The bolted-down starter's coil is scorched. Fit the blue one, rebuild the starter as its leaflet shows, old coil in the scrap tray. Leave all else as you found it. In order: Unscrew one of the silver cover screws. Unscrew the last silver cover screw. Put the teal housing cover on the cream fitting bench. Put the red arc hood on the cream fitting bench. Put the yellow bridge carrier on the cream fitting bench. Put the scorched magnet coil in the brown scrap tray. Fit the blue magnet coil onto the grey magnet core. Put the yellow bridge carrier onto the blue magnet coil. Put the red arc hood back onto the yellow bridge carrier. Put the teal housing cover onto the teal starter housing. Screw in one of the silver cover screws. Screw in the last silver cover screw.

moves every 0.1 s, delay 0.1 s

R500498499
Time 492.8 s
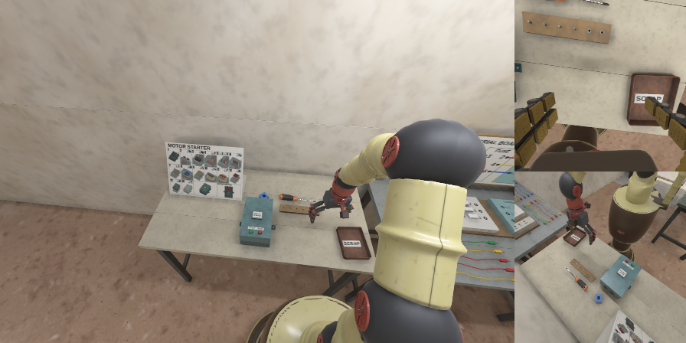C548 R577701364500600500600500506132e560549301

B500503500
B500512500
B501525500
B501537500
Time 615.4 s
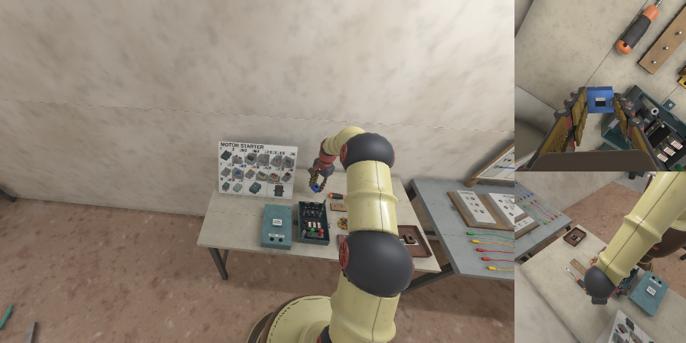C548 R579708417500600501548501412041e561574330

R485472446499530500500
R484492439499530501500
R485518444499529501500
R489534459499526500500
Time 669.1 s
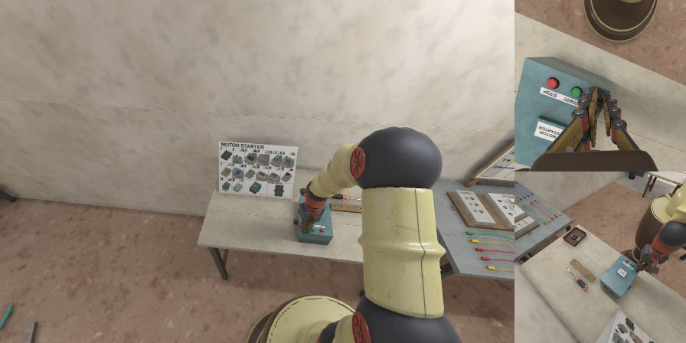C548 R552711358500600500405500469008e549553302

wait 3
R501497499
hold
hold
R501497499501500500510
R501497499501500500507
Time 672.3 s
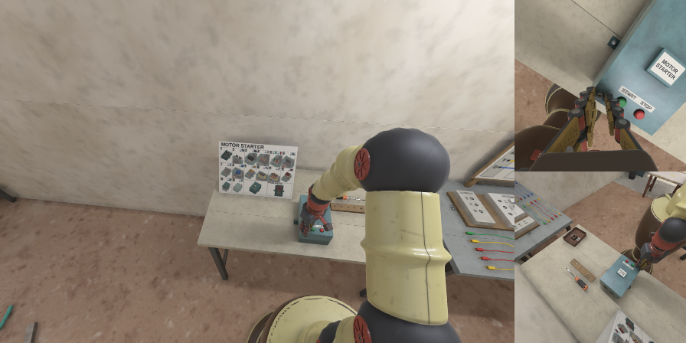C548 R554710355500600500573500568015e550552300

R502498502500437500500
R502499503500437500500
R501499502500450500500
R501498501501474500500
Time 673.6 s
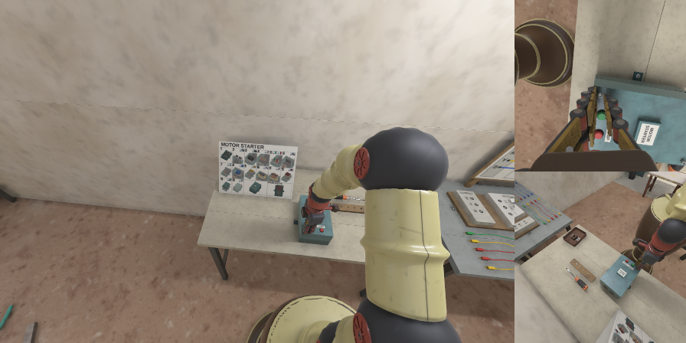C548 R555710356500600500492500600009e550552301

hold
hold
R500498499500513500500
R500498497500537500500
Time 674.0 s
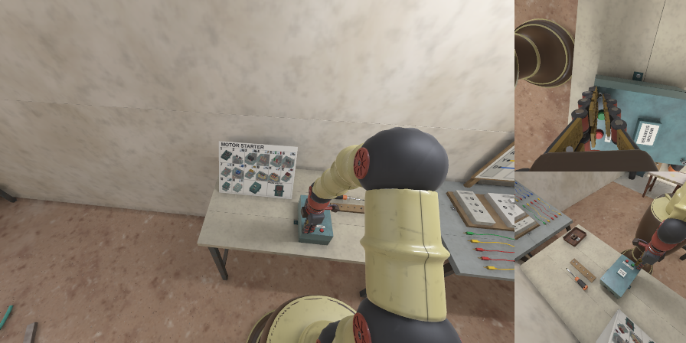C548 R555710356500600500493500600008e550552301

R499498496500555500500
R498498496500562500500
R498498496500563500500
R497498497500563501500
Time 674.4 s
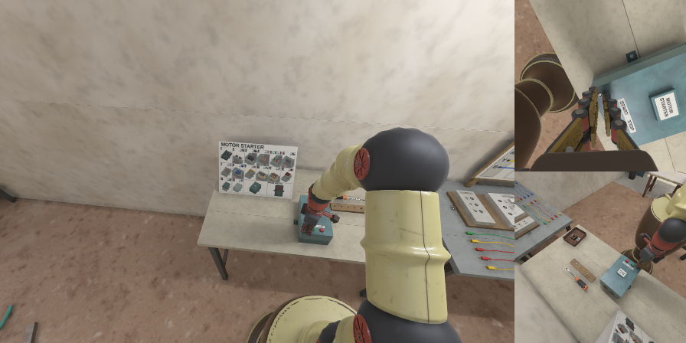C548 R554710355501600500564500577008e549552300

R497498498500563501500
R497498499500564500500
R497498500500564500500
R497498501500563500500
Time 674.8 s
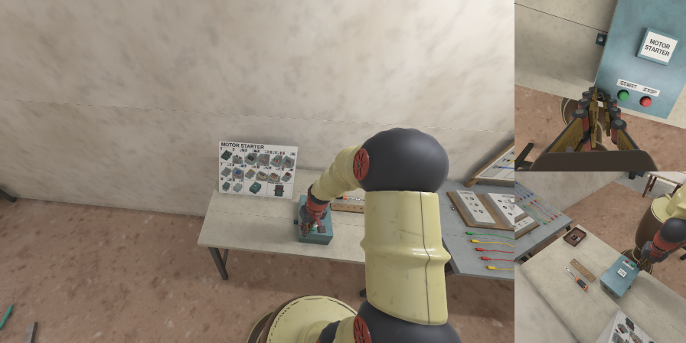C548 R553710354500600500600500498008e549552300

R497498502501563500500
R498498502501563500500
R499498503501563500500
R499498503501563500500
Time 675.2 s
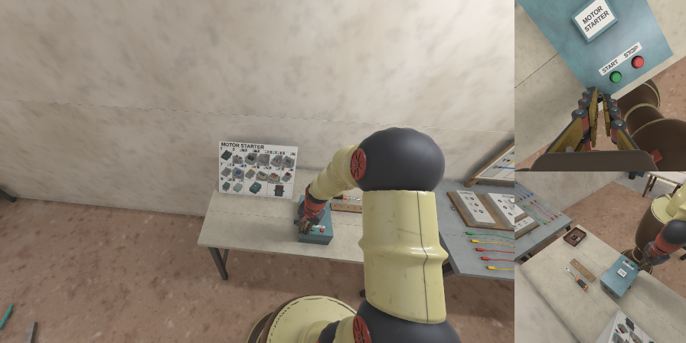C548 R552710355500600499561500421007e549552301

R500498504501564500500
R501498504501564500500
R502498503500563500500
R503498503500563499500
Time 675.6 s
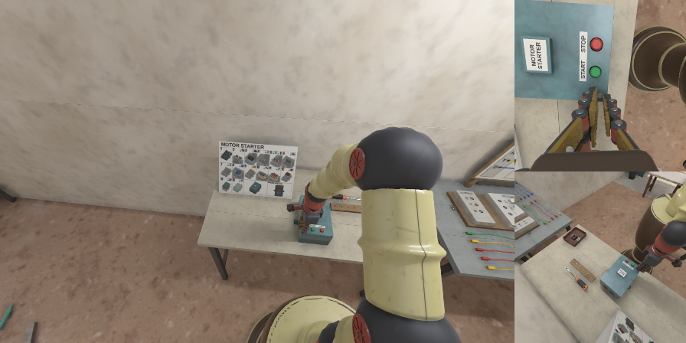C548 R551711357499600500476500403007e549552301

R504498502500563499500
R504498502500563499500
R504498501500550499500
R502498500500526499500
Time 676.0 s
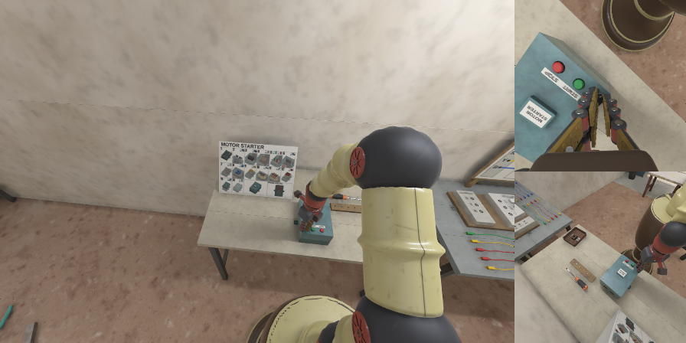C548 R552711358499600500410499457007e549552302

R501498499
hold
hold
R501498499500500500510
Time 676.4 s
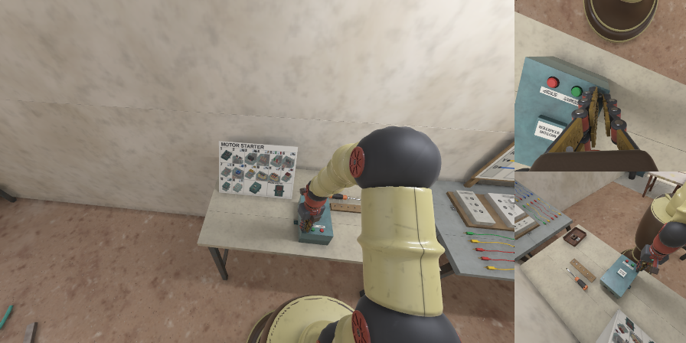C548 R552711358500600500405500469007e549552302

R501498499500500500507
hold
hold
hold
hold
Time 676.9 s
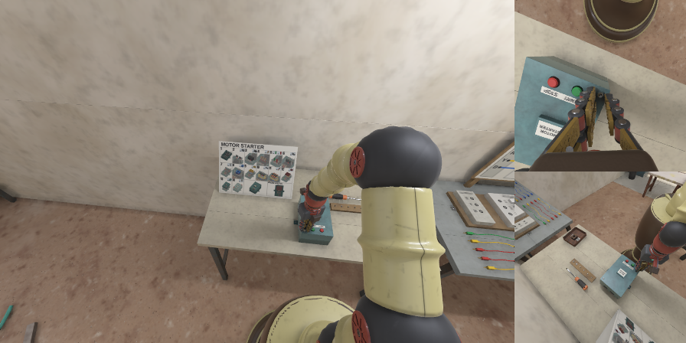C548 R552710358500600500405500469015e549552302

R500499498500487500500
R498499497500463500500
R498498496500444501500
R498499496500437501500
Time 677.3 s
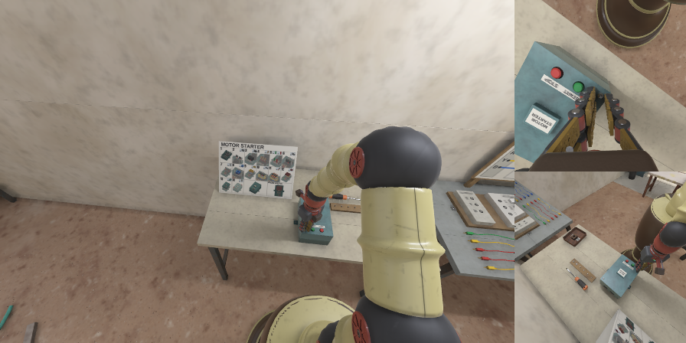C548 R552710357500600500427500431015e549552302

R499499496500437501500
R499499496500437500500
R500498495500437500500
R501498495500437501500
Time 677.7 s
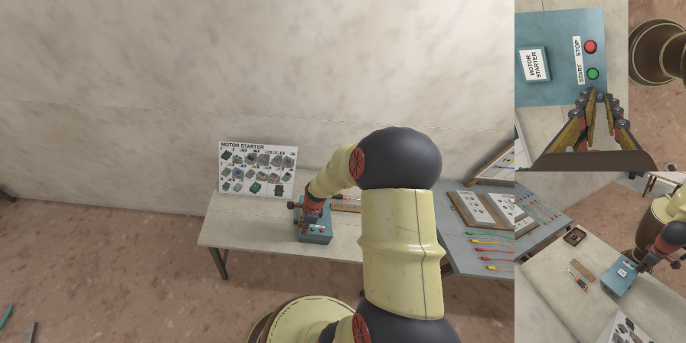C548 R551710356500600500508500400015e548552301

R502499496500437501500
R503499496500437501500
R503499497500437501500
R504499497500436500500
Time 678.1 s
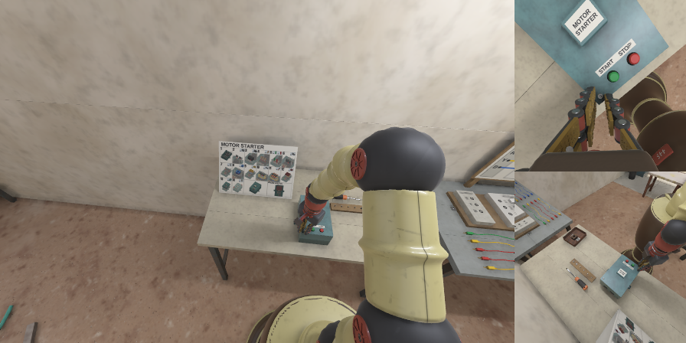C548 R552710355500600500583500444015e549552300

R504499498500436500500
R504499498500437500500
R504499499500437501500
R504499500500437501500
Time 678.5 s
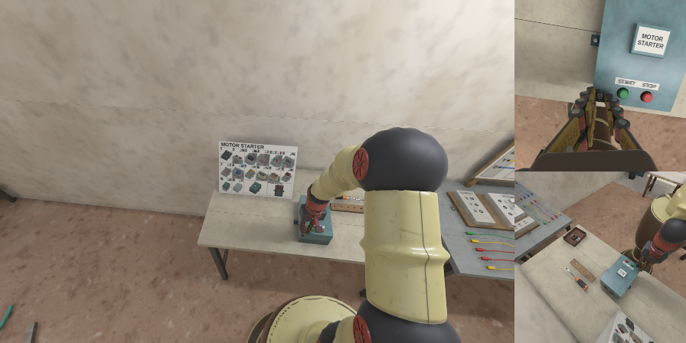C548 R554710355500600500596500530015e550552300

R504499502500437500500
R503499502501437500500
R502499503501436500500
R501499502500436500500
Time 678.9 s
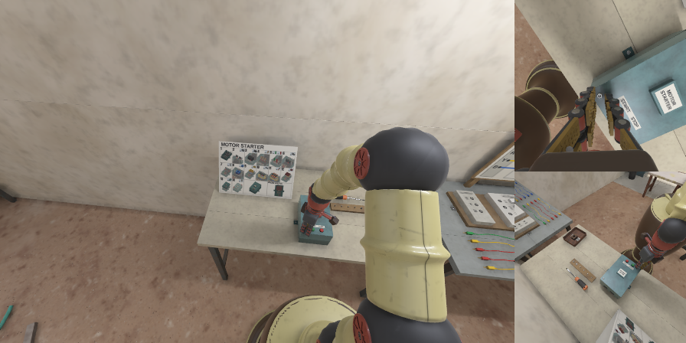C548 R555711356500600500537500593014e550552301

R501499502500450500500
R500499501500474500500
hold
hold
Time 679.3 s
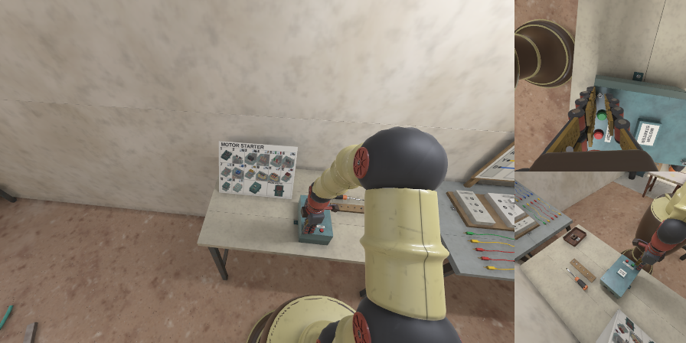C548 R555711356500600500491500600014e550552301

hold
R500499499500500500486
hold
hold
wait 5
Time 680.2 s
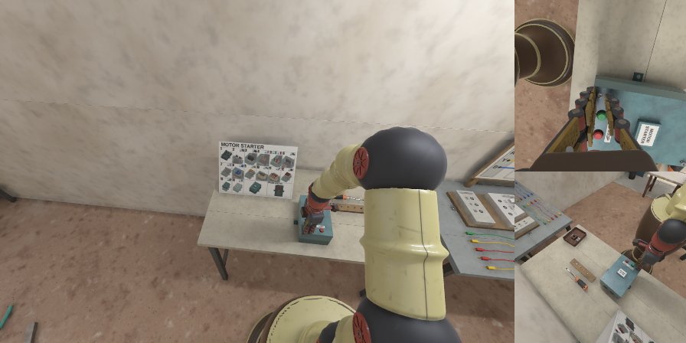C548 R555711356500600500492500600013e550552301

hold
hold
hold
hold
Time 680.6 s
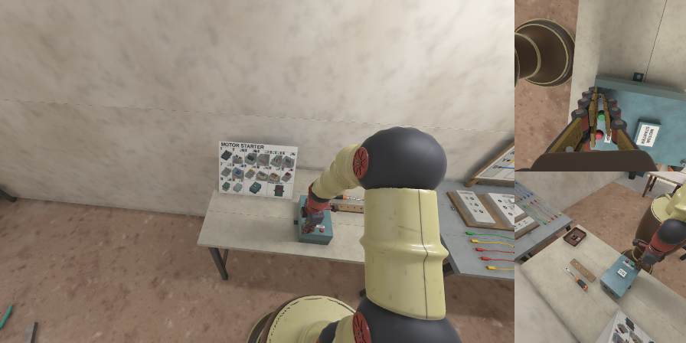C548 R555711356500600500492500600008e550552301

R501498498500514501500
R501498497500537500500
R500498496500556500500
R499498496500562499500
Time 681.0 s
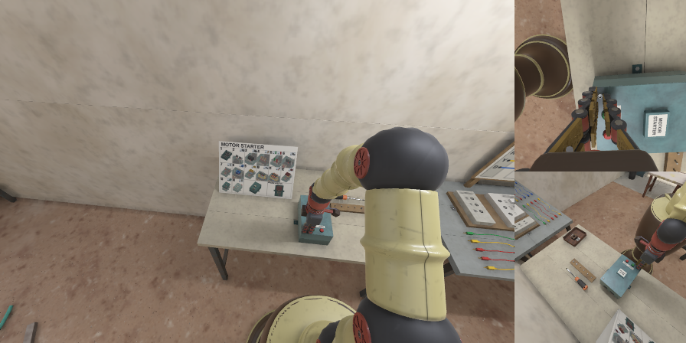C548 R555711355500600500535500594008e550552301

R498498496500563500500
R498498497500563500500
R497498497500564501500
R497498498500564500500
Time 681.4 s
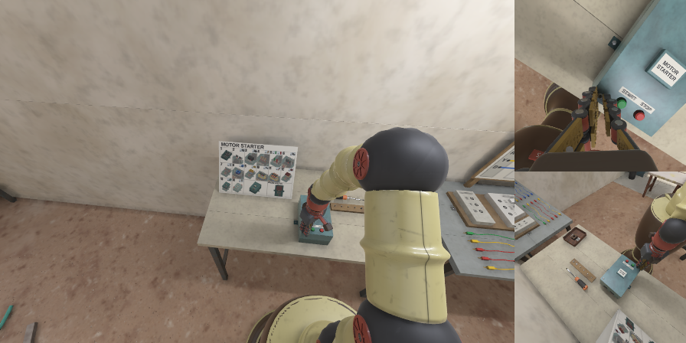C548 R554711355500600500595500531008e550552300

R497498499500563500500
R497498500500563500500
R497498500500563501500
R497498501500563501500
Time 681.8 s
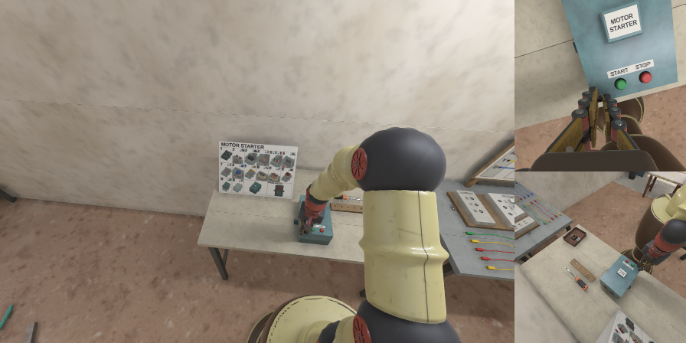C548 R552711355500600500584500445008e549552300

R498498502500564500500
R498498503500564500500
R499498503500564500500
R500498503500563500500
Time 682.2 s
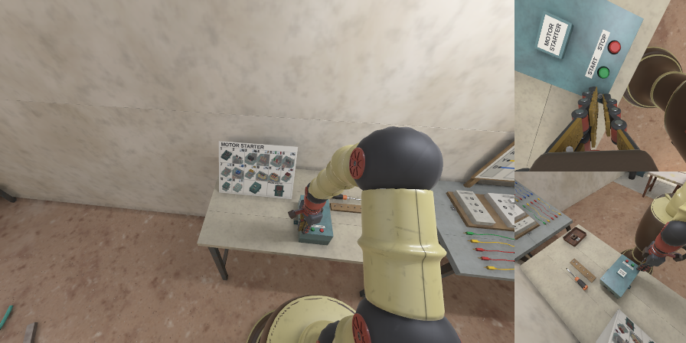C548 R551711356500600500509500400008e548552301

R501498503500563500500
R502498503500563500500
R502498503501564499500
R503498502500564499500
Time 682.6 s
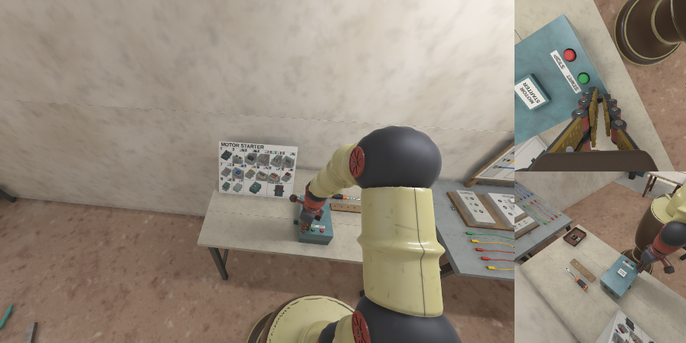C548 R552711357499600500428499430008e549552302

R503498501500550499500
R502498500500526500500
hold
R500498500
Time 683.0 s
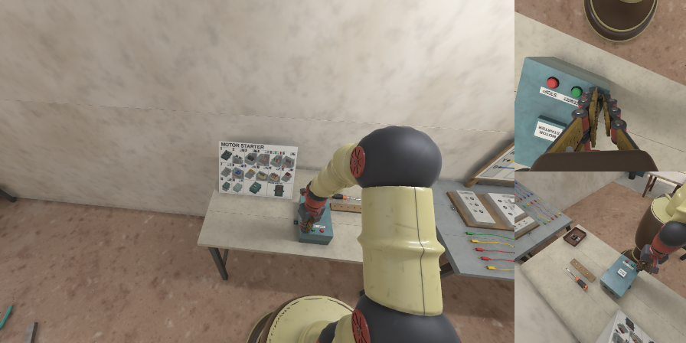C548 R552711358499600500405499469008e549552302

hold
R500498500500500500510
R500498500500500500507
hold
hold
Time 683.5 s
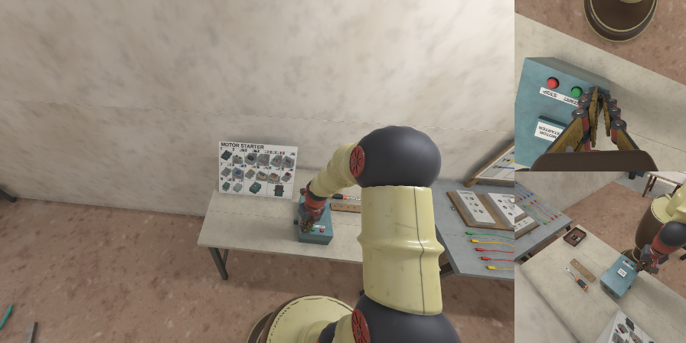C548 R552711358500600499405499469007e549552303

hold
hold
R500499497500487500500
R499499497501463500500
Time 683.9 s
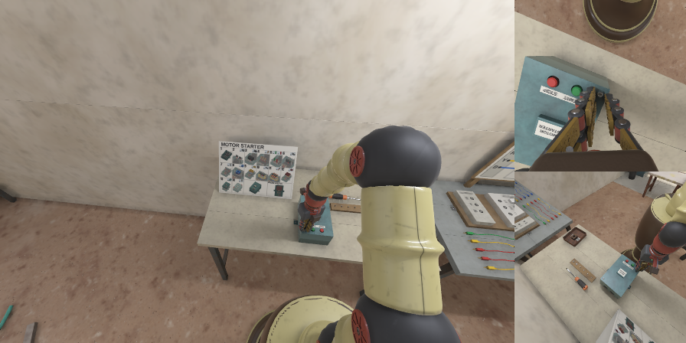C548 R552710358500600500407500464015e549552302

R498499496501444500500
R497499496500437500500
R498499496500437500500
R499499496500437501500
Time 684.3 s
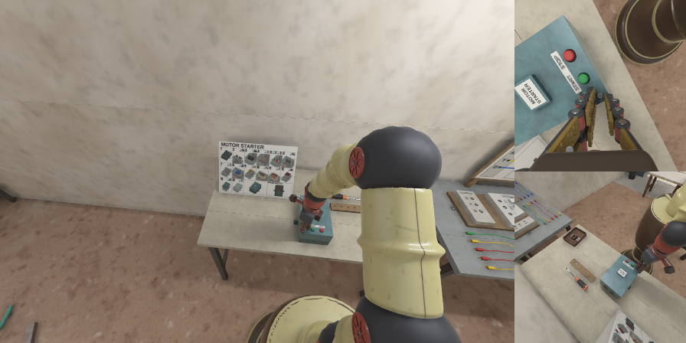C548 R551710357500600500464500407015e548552301

R501499495500437501500
R502499495500437500500
R502499495500437500500
R502499496500436500500
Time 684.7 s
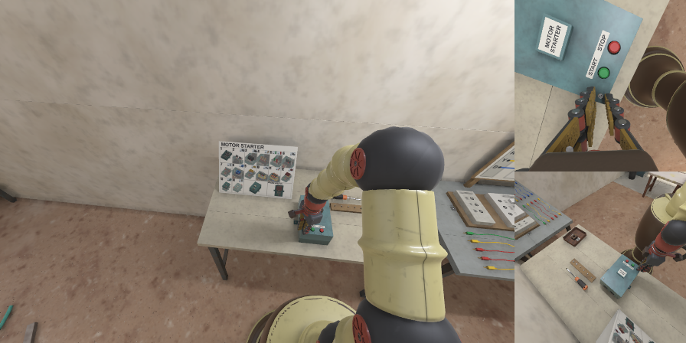C548 R551711355500600500550500413015e548552301

R503499496500436500500
R504499497500437500500
R504499498499437500500
R504499499500437500500
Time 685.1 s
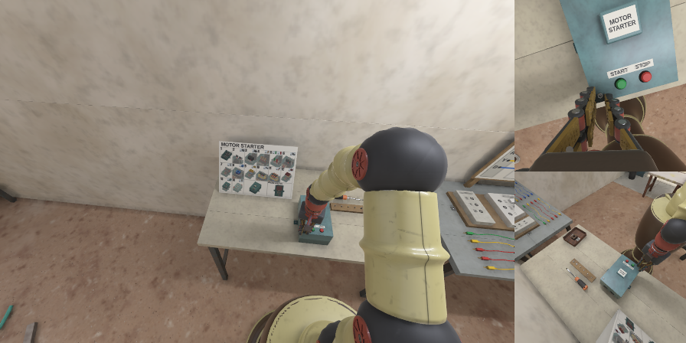C548 R553711355500600500599500485015e549551300

R504499500500437501500
R504499500500437501500
R504499501500436500500
R503499502500436500500
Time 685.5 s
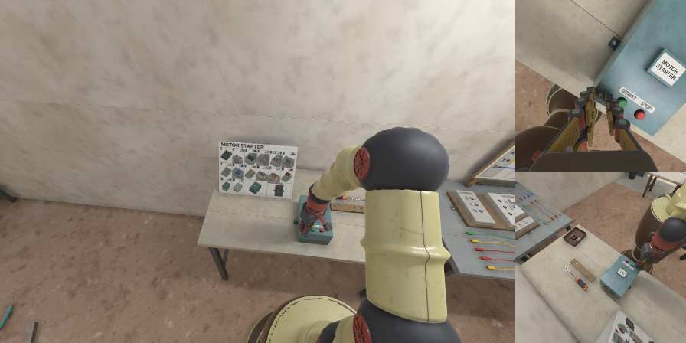C548 R554711355499600500573500568015e550552301

R502499503500437500500
R502499503500437500500
R501499502501450500500
R500499500501474500500
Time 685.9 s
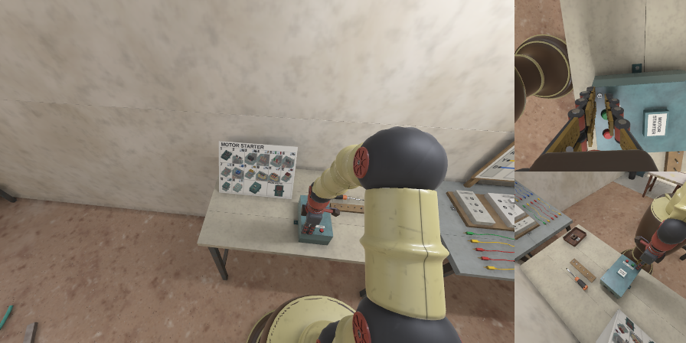C548 R555710356500600500499500600015e550552301

hold
R500499499500499500500
hold
hold
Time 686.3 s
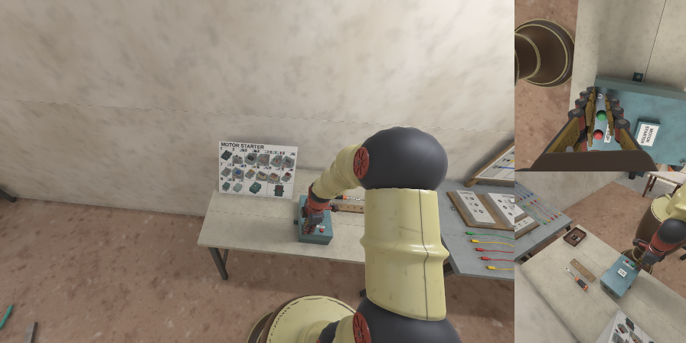C548 R555711356500600500491500600015e550552301

R501499499500500500485
hold
hold
hold
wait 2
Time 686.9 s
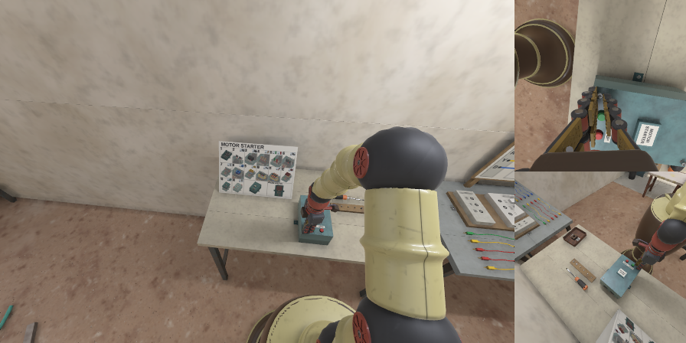C548 R555711356500600500491500600008e550552301

hold
hold
R500499499500514500500
R500499497500538500500
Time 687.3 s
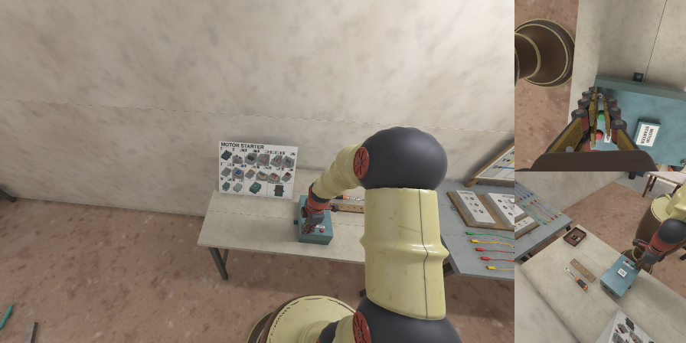C548 R555711356500600500498500600008e550552301

R499499496500556500500
R499499496500562500500
R498499497500563500500
R497499497500563500500
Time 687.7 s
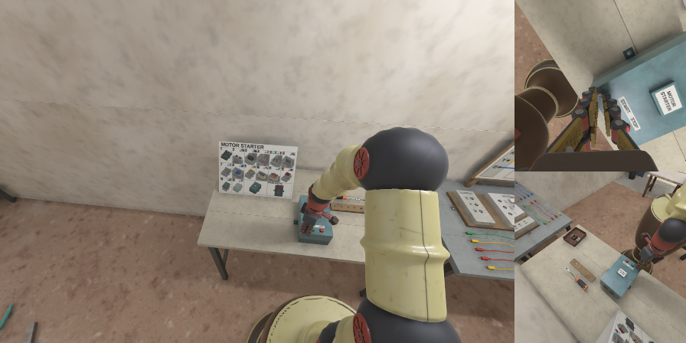C548 R554711355500600500572500569008e550552301

R497499498500563500500
R497499499500563500500
R497499499500563500500
R497499500500563500500
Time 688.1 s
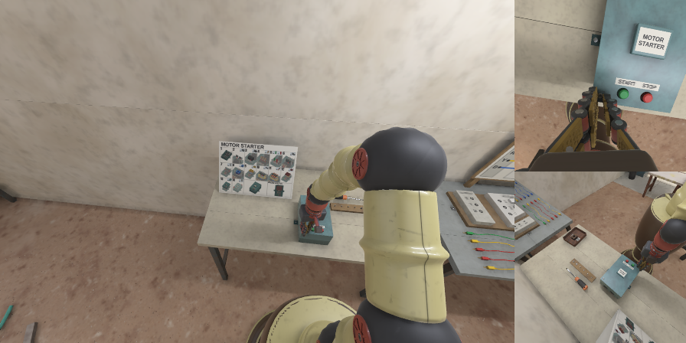C548 R553711355500600500599500487008e549552301

R497499501500564500500
R497499502500564500500
R498499502500564500500
R499499503501563500500
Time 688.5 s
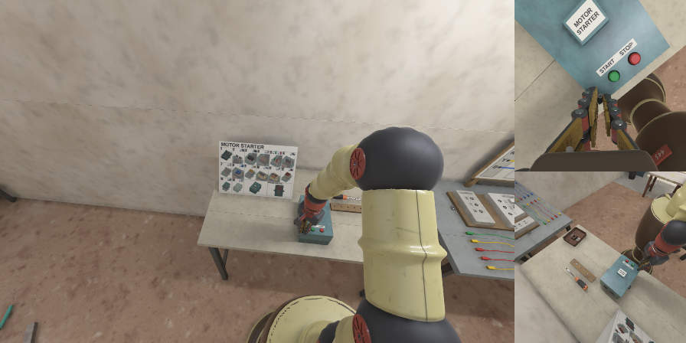C548 R551711355500600499552499414008e548552301

R500499503501563500500
R500499503500563500500
R501499503500564500500
R502499503501564500500
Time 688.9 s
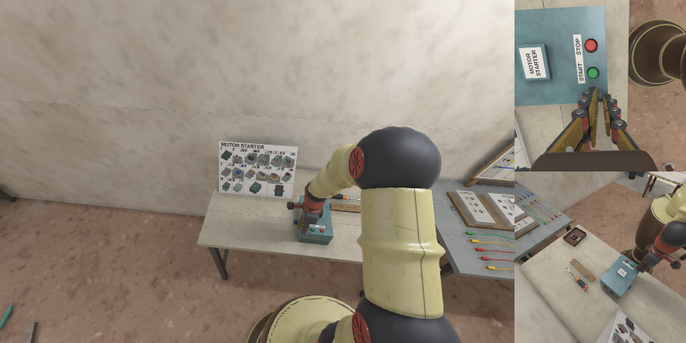C548 R551711357499600499465499406008e548552302

R503499502501563499500
R503499502500563499500
R503499501500550499500
R502499500500526500500
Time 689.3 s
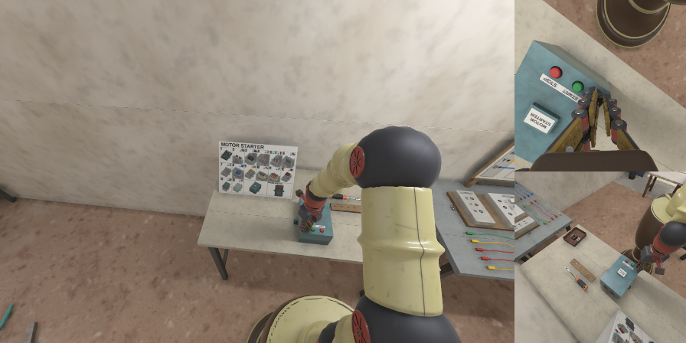C548 R552711358499600500407499463008e549553302

hold
hold
R500499499500500500510
R500499499500500500506
hold
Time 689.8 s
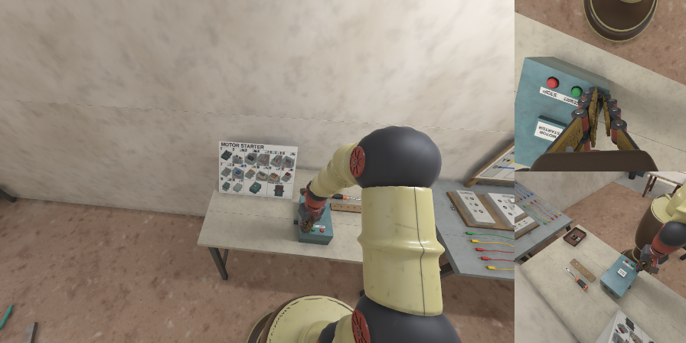C548 R552711358499600500405499469008e549553302

hold
hold
R501499499
R501499499500496500500
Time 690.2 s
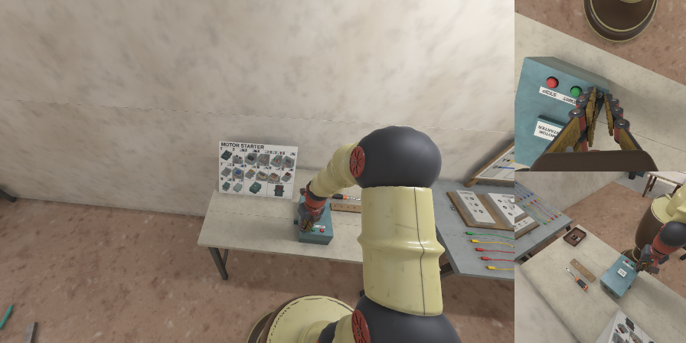C548 R552711358499600500405499469014e549552302

R500499499500475500500
R498499498500452500500
R498499497500440501500
R498499495500437501500
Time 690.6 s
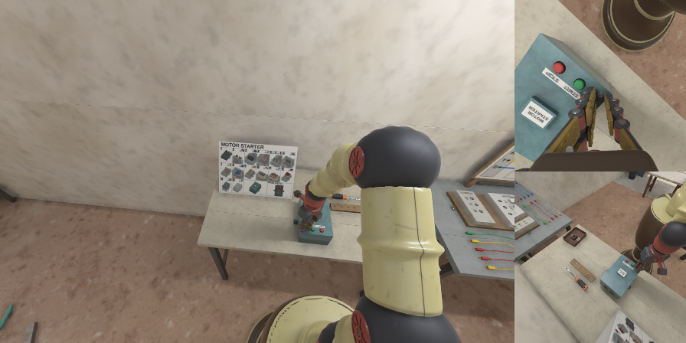C548 R551710357500600500435500424014e548552302

R499499495501437501500
R499499495501437501500
R501499495500437500500
R502499496500436500500
